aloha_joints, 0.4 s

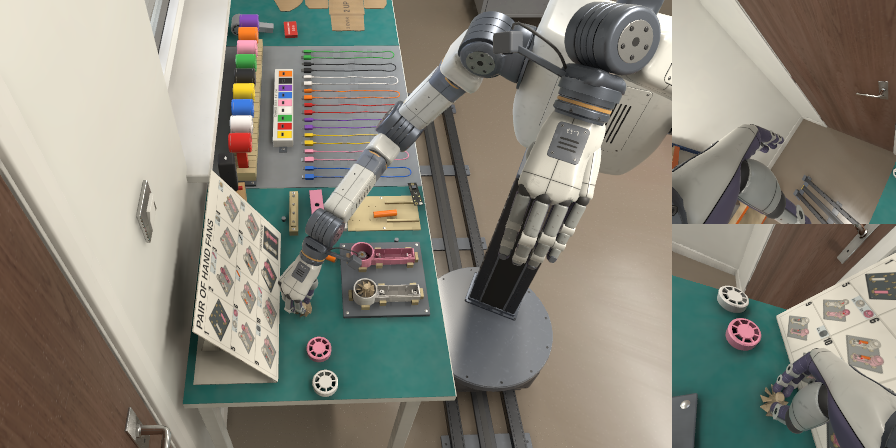R joints -7 27 7 83 24 -42 5, 461 -451 28, 0 -1 -100, 97 -23 0, 12, tips 15 31 125, 24 56 126, 6 59 125, -10 40 66, -21 39 59. L joints 126 -3 -83 50 -95 95 -128, 597 -68 758, 0 0 -100, -100 0 0, 96, tips 15 12 123, 21 -106 124, 4 -106 125, -13 -107 122, -28 -104 102. Torso joints 861. Base. Camera 1110 -102 1342, -55 -23 -80, -41 91 2
[2.207, -0.052, -1.446, 0.867, -1.659, 1.659, -2.227, 1.00, 0.015, 0.012, 0.123, 0.021, -0.106, 0.124, 0.004, -0.106, 0.125, -0.013, -0.107, 0.122, -0.028, -0.104, 0.102, -0.129, 0.468, 0.119, 1.444, 0.424, -0.740, 0.093, 0.12, 0.015, 0.031, 0.125, 0.024, 0.056, 0.126, 0.006, 0.059, 0.125, -0.010, 0.040, 0.066, -0.021, 0.039, 0.059, 0.861, 0.000, 0.000, 0.000]

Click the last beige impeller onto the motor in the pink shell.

[2.207, -0.052, -1.446, 0.867, -1.659, 1.659, -2.227, 1.00, 0.015, 0.012, 0.123, 0.021, -0.106, 0.124, 0.004, -0.106, 0.125, -0.013, -0.107, 0.122, -0.028, -0.104, 0.102, -0.129, 0.468, 0.119, 1.444, 0.424, -0.739, 0.093, 0.00, 0.017, 0.049, 0.119, 0.023, 0.050, 0.122, 0.005, 0.052, 0.122, -0.010, 0.040, 0.063, -0.021, 0.040, 0.056, 0.861, 0.000, 0.000, 0.000]
